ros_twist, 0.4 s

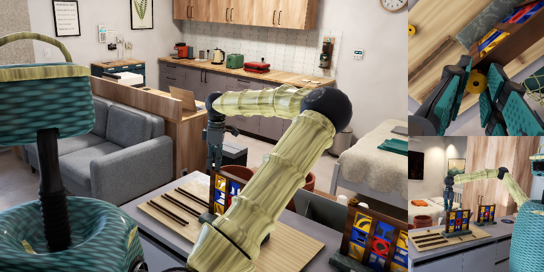R 756 -204 257, -1 0 -100, -100 3 1, 21. Base. Camera -429 -320 821, 93 12 -36, 15 -99 4

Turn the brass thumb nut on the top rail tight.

twist: {linear: {x: -0.001, y: -0.001, z: -0.001}, angular: {x: 0.00, y: 0.00, z: 0.01}}
gripper: {position: 0.035}
cmd_vel: {linear: {x: 0.000, y: 0.000}, angular: {z: 0.000}}
